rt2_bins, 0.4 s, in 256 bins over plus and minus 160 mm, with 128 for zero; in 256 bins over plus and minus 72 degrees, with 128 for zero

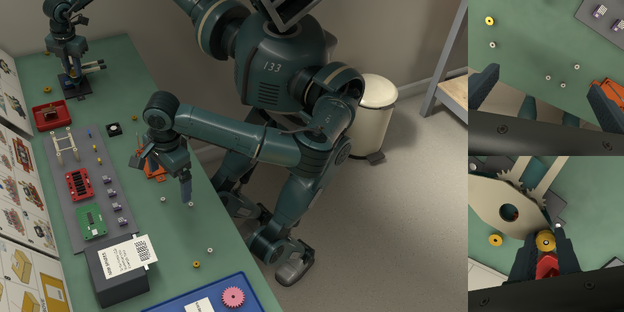R 427 -481 909, 0 0 -100, -54 84 0, 22. L 508 134 991, 0 0 -100, 0 -100 0, 110. Base. Camera 899 772 1839, -47 -51 -72, -75 66 2

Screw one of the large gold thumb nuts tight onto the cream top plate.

0 128 128 128 128 128 128 169 128 128 128 128 128 128 0 128 128 128
